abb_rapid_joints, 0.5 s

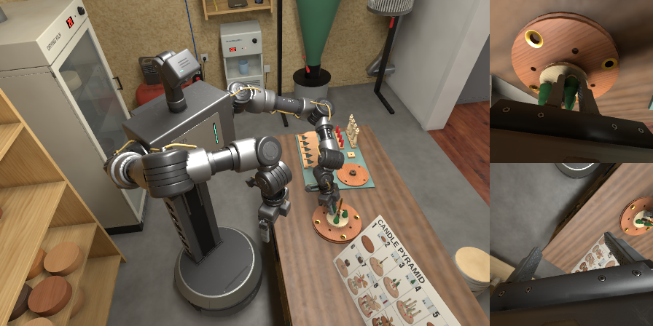R joints 124 4 -110 89 -73 34 160, 520 -45 421, 0 0 -100, -26 97 0, 110. L joints 60 51 -85 100 -59 -36 137, 520 359 63, 33 5 -94, -16 99 0, 24. Torso joints 838. Base. Camera 867 -446 1219, -53 47 -71, 72 69 -8
T_ROB_R: MoveAbsJ [123.7,3.6,-110.4,89.0,-72.6,33.9,159.7], vmax, fine, tool0;
T_ROB_R: g_MoveTo 110.0;
T_ROB_L: MoveAbsJ [59.6,51.2,-85.4,99.9,-59.2,-36.5,137.1], vmax, fine, tool0;
T_ROB_L: g_MoveTo 23.8;
Set_torso [837.8];
Set_base [0.0,0.0,0.0];

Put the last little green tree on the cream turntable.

T_ROB_R: MoveAbsJ [123.7,3.6,-110.4,88.9,-72.6,33.9,159.7], vmax, fine, tool0;
T_ROB_L: MoveAbsJ [59.0,51.1,-85.4,99.3,-58.3,-36.5,136.2], vmax, fine, tool0;
T_ROB_L: g_MoveTo 38.8;
